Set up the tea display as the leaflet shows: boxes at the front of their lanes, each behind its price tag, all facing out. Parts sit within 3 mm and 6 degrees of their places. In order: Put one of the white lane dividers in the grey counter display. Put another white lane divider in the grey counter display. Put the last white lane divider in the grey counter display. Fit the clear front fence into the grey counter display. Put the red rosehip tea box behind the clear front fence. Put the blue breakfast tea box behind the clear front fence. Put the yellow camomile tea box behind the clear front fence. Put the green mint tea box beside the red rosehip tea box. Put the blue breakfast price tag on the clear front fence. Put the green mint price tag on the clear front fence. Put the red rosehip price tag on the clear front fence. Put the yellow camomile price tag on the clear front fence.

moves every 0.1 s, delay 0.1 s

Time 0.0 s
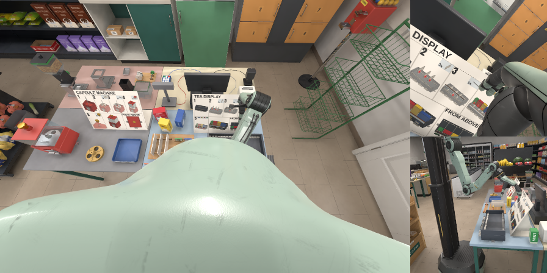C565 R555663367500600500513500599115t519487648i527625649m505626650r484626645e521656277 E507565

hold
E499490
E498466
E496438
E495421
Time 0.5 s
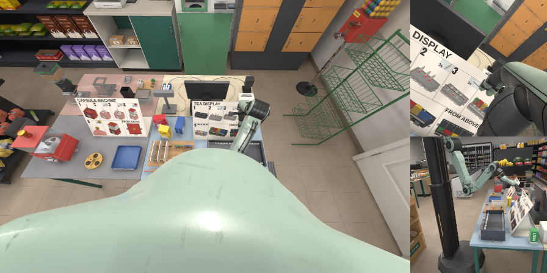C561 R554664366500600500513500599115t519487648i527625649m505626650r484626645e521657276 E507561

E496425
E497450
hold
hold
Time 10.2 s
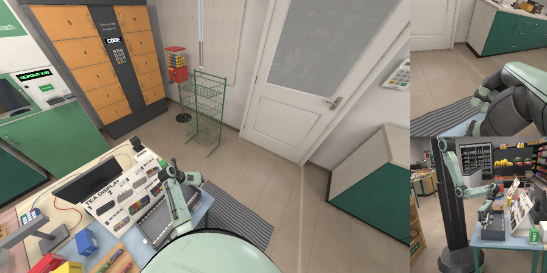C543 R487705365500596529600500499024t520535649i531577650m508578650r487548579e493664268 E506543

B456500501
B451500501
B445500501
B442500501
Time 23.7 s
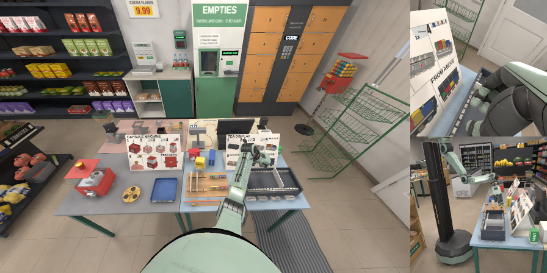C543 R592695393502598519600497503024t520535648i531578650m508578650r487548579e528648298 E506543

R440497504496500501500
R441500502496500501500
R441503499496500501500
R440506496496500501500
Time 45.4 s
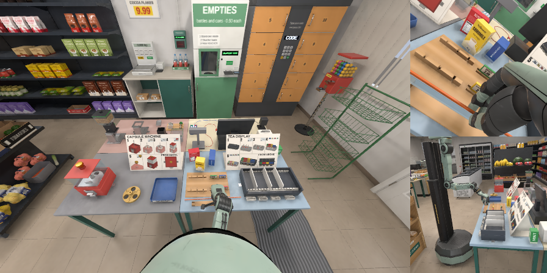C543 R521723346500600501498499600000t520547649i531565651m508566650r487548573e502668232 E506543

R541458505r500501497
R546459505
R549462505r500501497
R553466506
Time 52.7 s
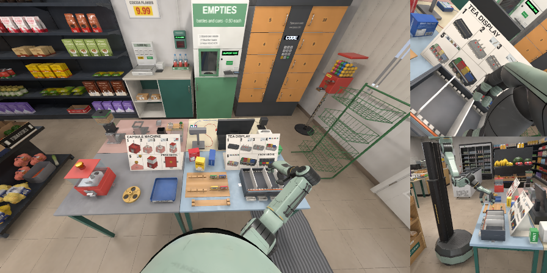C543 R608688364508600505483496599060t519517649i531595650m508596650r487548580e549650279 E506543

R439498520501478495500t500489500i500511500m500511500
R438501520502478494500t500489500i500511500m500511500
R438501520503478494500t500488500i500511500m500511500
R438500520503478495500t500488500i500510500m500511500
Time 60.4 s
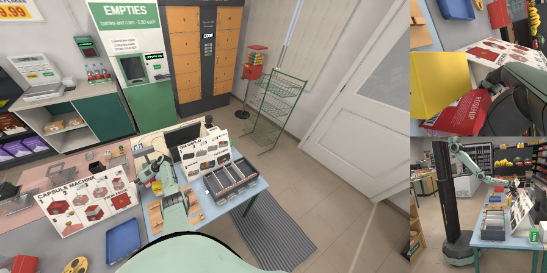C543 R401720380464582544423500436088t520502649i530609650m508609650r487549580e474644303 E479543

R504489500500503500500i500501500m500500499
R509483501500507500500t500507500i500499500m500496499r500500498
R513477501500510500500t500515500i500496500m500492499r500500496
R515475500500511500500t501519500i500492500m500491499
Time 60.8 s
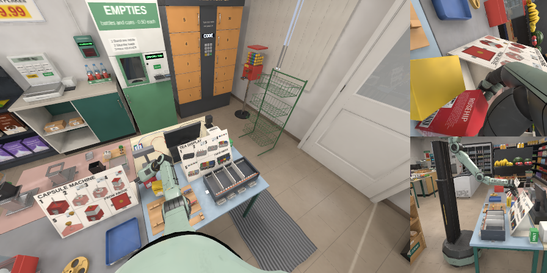C543 R403715381466582545420500440089t520501649i531608650m508609649r487549580e476648298 E479543

R517473501500513500500t501517500i499490500m500491500r500500496
R520471502500515500500t501514499i500489500m500490500r500500497
R522469502500517500500t499496499i500501499m500501501r500500499
R525466502500520500500t499495500i501500500m500500501r500500505
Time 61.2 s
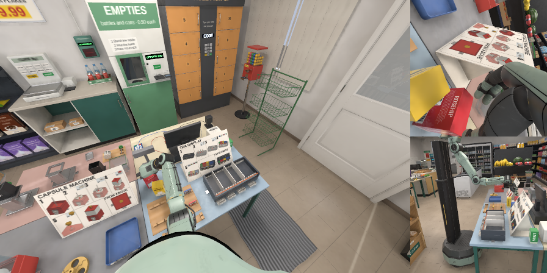C543 R411703381476583551410500457057t520522649i530598650m508597649r487549574e481655289 E479543

R530463503500523500500t499498500i500498500m500498501
R534461503500526500500t500504500i500495500
R538460503500529500500i500495500m500495500
R540461504500531500500t500504500i500495500m500495500
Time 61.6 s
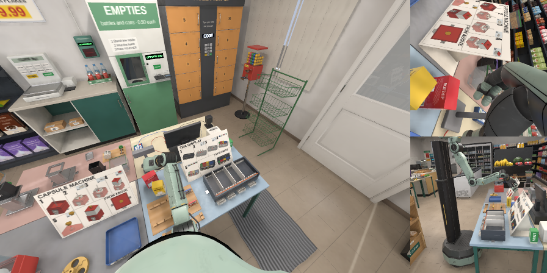C543 R425687382494583556401500490056t520520649i531595650m508594650r487549579e485660280 E479543

R542465504500532499500t500503500i500495500m500495500
R543471503500533499500t500503500i500495500m500495500
R542476503501533499500t500503500i500495500m500495500
R543481503501533499500t500504500i500495500m500495500
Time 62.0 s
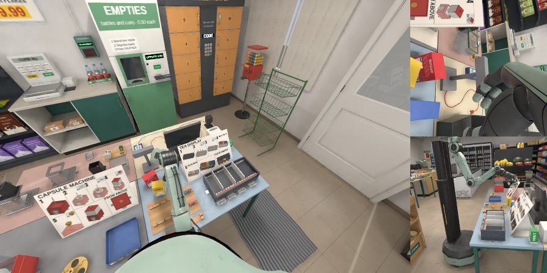C543 R444672383520583552407499537047t520524649i531590650m508588650r487549579e487662275 E479543

R543486503500533499500i500495500m500495500
R544491502499533499500t500504500i500495500m500495500
R544495501500532498500t500504500i500495500m500495500
R545499501500532498500t500504500i500495500m500495500
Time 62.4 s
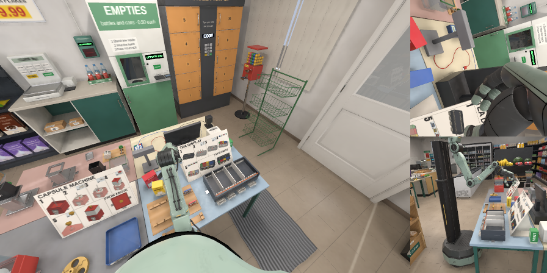C543 R464665384542583536435499576036t520527649i531583650m508582650r487549579e487662275 E479543

R545502500500533499500t499504500i500495500m500495500
R546505499500533499500t499505500i500495500m500495500
R547508499500532499500t500505500i500495500m500495500
R547511498499532499500t500505500i500495500m500494500
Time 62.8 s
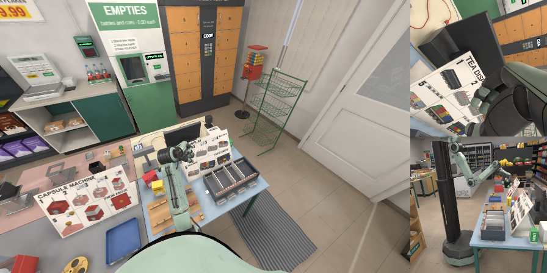C543 R485666382554583512479499598025t519532649i531577650m508576650r487549579e487661277 E479543

R548513497499532498500t500505500i500495500m500494500
R548515497499533498500t500505500i500495500m500494500
R549518496499533499500t500505500i500495500m500494500
R549520495500532499500t500505500i500494500m500494500
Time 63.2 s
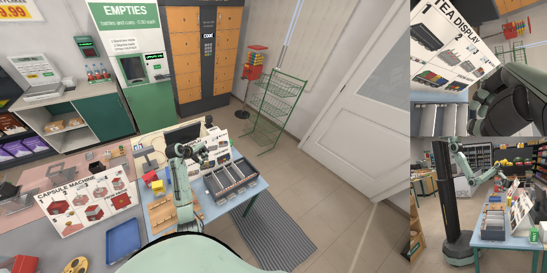C543 R506671379554583484528500596013t520538649i531571650m508569650r487549579e489659283 E479543

R550523494500532499500t500505500i500494500m500495500
R550525494499531499500t500505500i500494500
R549526494499530499500t500505500
R544525494500527499500t500505500
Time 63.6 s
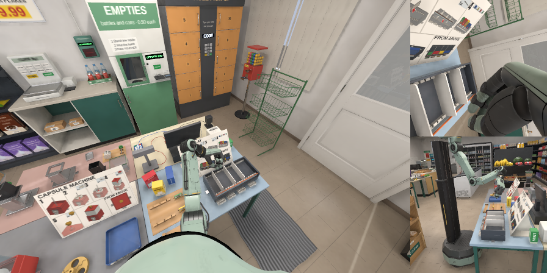C543 R527681375540583461570500572000t520544649i531564650m508563650r487549579e494655292 E479543

R532519495500520500500t500503499i500498499m500498499
R519512497500512500500t501509497i499495498m499495498r500500498
R508505498500505500500t501515494i498492497m499492496r500500496
Rt501515494m499493496
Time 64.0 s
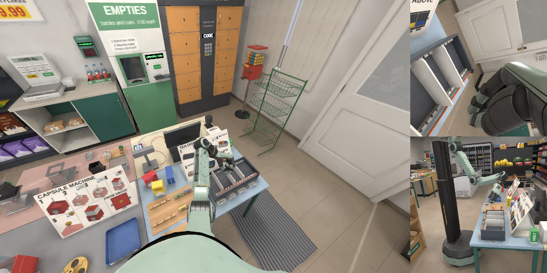C543 R540689373526583450588500547000t520549648i531561650m508561650r487549579e499651299 E479543

R500500500t501506498i499497499m500498499r500500496
Rt500501500i500499500m501500500r500500497
R497501500500498500500t500498501i500502501m501503501
R490501500500494500500t499479504i502520504m501523504r500500501
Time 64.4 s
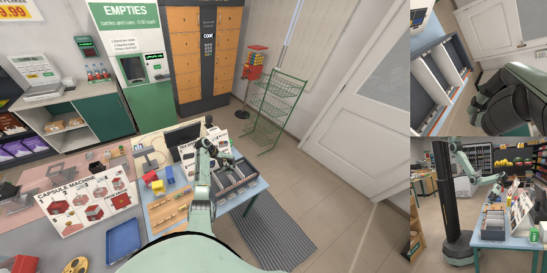C543 R541689373526583450589500546000t520550648i531561650m508560649r487549574e500651299 E479543

R479502500500487500500t499455503i503540504m503547503r500500505
R466504501500477499500t500446499i503555499m499555499r500500506
R457506500500471499500t501459497i499541497
R453506500500469500500i497524495m498520496
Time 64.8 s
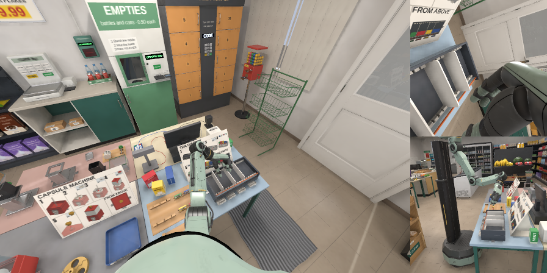C543 R532691373536583456578500563072t519510652i534599654m510603653r487549578e496655292 E479543

R453506500500468500500i497508498
R453507500500467500500
R454507499500467501500
R454507499500467501500
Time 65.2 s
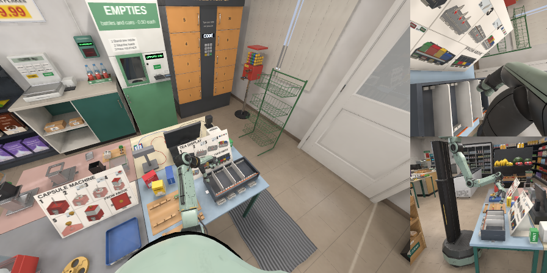C543 R513693375553582478539500592114t520489648i531621651m508623649r487549579e492662276 E479543

R454507500500467501500
R455506500500468501500
R455506500500468501500
R456507500500467501500
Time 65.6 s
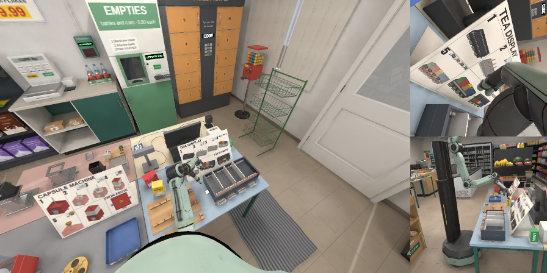C543 R493696376557582506490500600115t520489648i531623650m508623649r487549579e492666263 E479543

R456507500500467501500
R456507500500467501500
R457506501500467501500
R457507501500467501500
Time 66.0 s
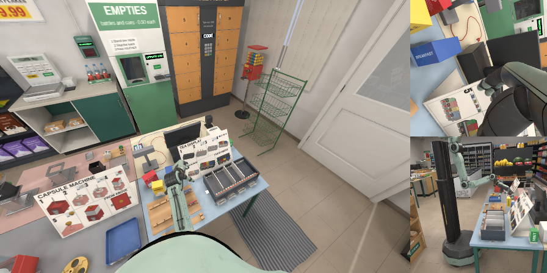C543 R473698377548582532444501583115t520489648i531623650m508623649r487549579e494667257 E479543

R458507502500467502500
R458507502500467502500
R458507503499467501500
R458506503499467501500
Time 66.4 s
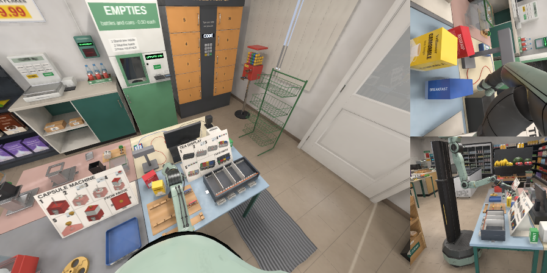C543 R453701378526582551411501546115t520489648i531623650m508623649r487549579e493667259 E479543

R458506503499467501500
R458506504499467501500
R458506505499467501500
R459506505499468501500
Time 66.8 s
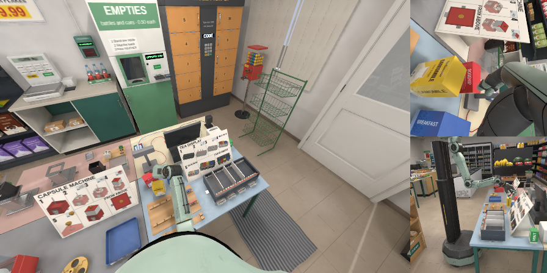C543 R433704379500582557400501498115t520489648i531623650m508623649r487549579e490664271 E479543

R461505505499469501500
R465504504499472501500
R469504504499475501500
R474503504499479501500
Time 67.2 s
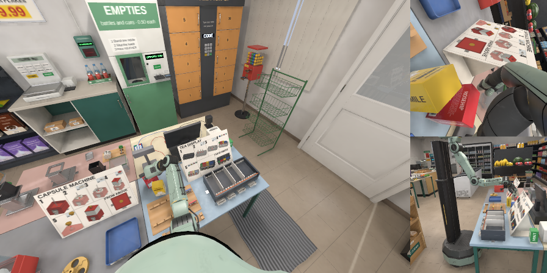C543 R415707381475582551411501454115t520489648i531623650m508623649r487549579e483655289 E479543

R479501503499484501500
R487501501499490500500
R495500500
R499499500500499500500
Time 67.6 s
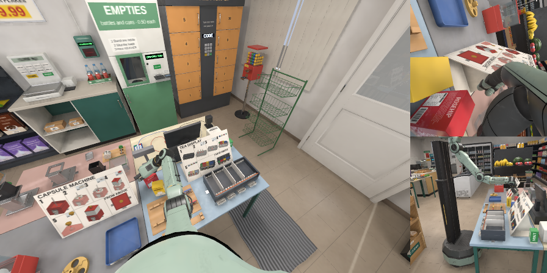C543 R405708382462582542425500433115t520489648i531623650m508623649r487549579e477646301 E479543

hold
hold
R500508500t500505501i500497500m500495501
R500515500500501500500t500507501i500496500m500494501
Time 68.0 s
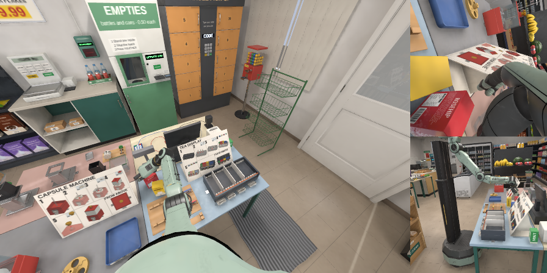C543 R405708382462582542426500433115t520489648i531623650m508623649r487549579e476645302 E479543

R500517500m500494500
R500516500t499503500i500497500m500495500
R500514500t499502500i500496500m500495500
R501513500500501500500t500502499i500496500m500495500
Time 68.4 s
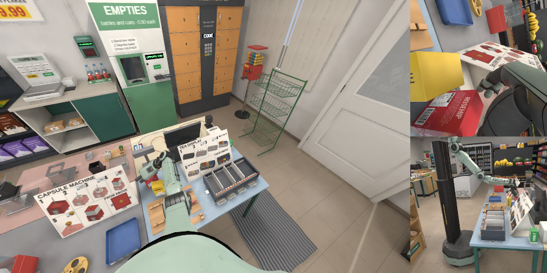C543 R405715382462582542425500433102t520496649i531618650m508616650r487549579e476644304 E479543

R501511501t500502500i500496500m500495500
R500510500t500503500i500496500m500495500
R500507500t500504500i500496500m500495500
R500506499i500496500m500495500
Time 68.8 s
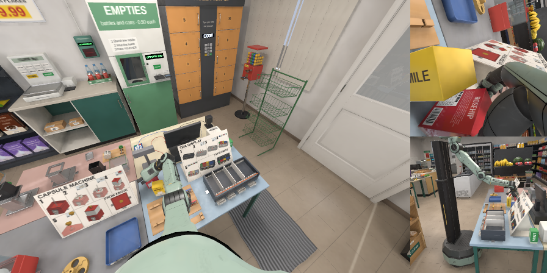C543 R405720382463582542425500434093t520499649i531613650m508610650r487549579e475642305 E479543

R500503500t500503500i500496500m500501500
Rt500498500i500496500m500501500
Ri500496500
Rt500505500i500499500m500497500
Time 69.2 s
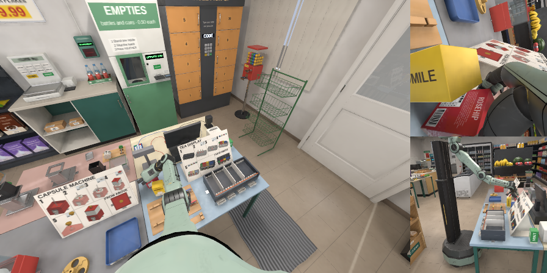C543 R405721382462582542425500434089t519501649i531608650m508609650r487549579e475642306 E479543

R500499500t501518500i500495500m500492499r500500497
R500494500t501527500i499491501m500488499
R500488500t501526499i499488500m500487498r500500496
R500482500t501526499i499485500m500485498r500500497
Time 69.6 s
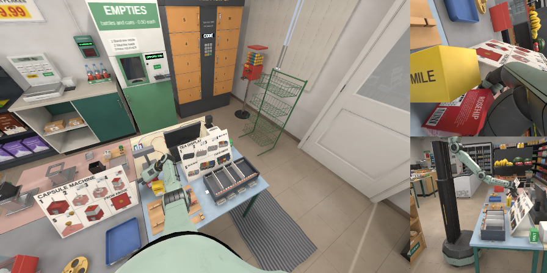C543 R405721382463582542425500434084t520504649i531608650m508608650r487549577e475642305 E479543

R500478500r500500497
R500480500r500500497
R500485500t500526499r500501497
R500493500
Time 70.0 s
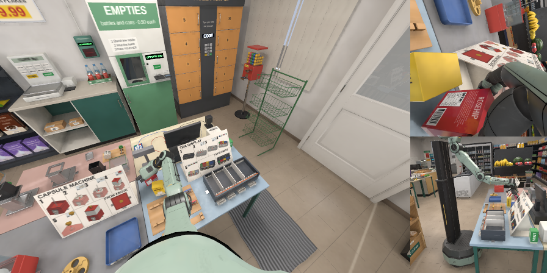C543 R405712382463582543425500434083t520505649i531607650m508607649r487549573e476645303 E479543

R500498500r500501497
hold
Rr500501497
R500499500
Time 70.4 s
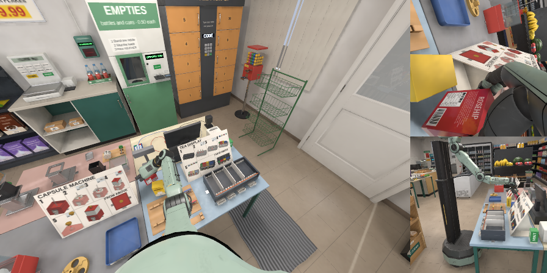C543 R405710382463582542425500434083t520505649i531607650m508607649r487550570e476645302 E479543

R502495500500501500500
R505490500500504500500r500501499
R512484500500509500500
R518478501500514500500
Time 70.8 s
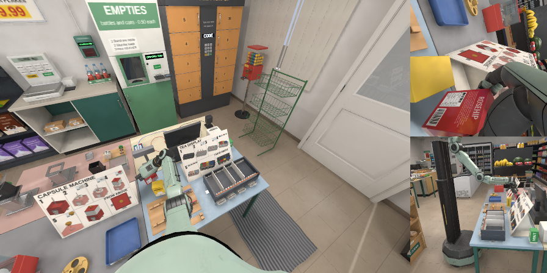C543 R406708382464583543423500436083t519505649i531607650m508607649r487551568e477647300 E479543

R522475501500517500500
R526474502500520500500
R529473502500523500500
R533472502500527500500
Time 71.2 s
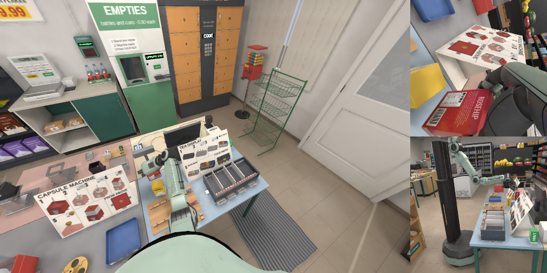C543 R416698383476583551410500457083t519505649i531607650m508607649r487552568e483655290 E479543

R537471503501530500500
R539472503501531500500
R539475503500531500500
R539479503500532500500
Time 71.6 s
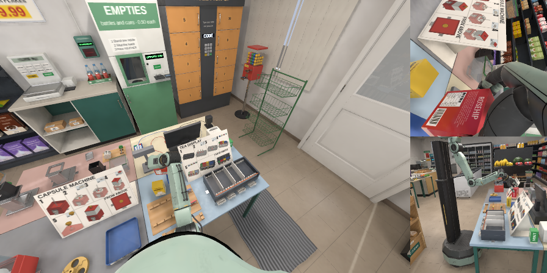C543 R433685384499583556400500499083t519505649i531607650m508607649r487552568e488661278 E479543

R540482504500532499500
R540484503500531499500
R540487502501532499500
R541491501501532499500
